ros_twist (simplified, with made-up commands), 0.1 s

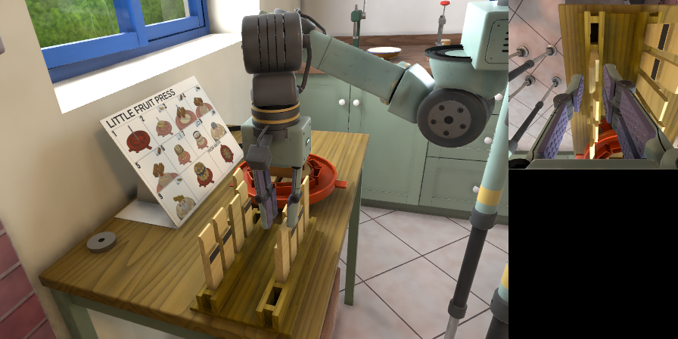R 476 287 947, 0 0 -100, 100 0 0, 23. Base. Camera 329 721 1259, 35 -82 -46, -93 -36 -7

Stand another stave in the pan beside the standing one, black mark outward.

twist: {linear: {x: -0.008, y: 0.001, z: -0.032}, angular: {x: 0.00, y: -0.09, z: -0.01}}
gripper: {position: 0.000}
cmd_vel: {linear: {x: 0.000, y: 0.000}, angular: {z: 0.00}}
